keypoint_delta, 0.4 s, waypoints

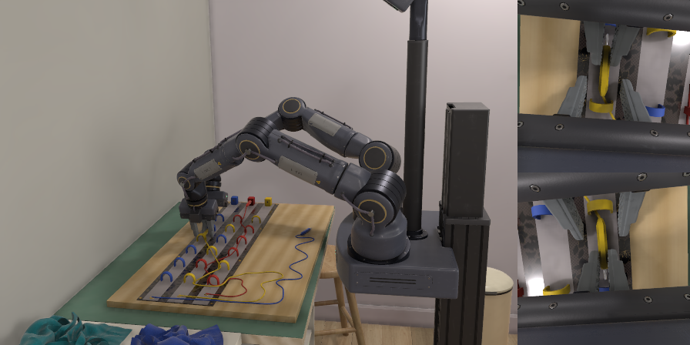R -185 636 1787, -9 93 -37, -97 0 22, 10. L -193 635 1747, 8 93 36, 98 0 -22, 41. Base. Camera 1478, -1 25 97, 100 3 0

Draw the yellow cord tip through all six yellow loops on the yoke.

R501500503490500503508500499 L500500503500500501500499501 B500500500
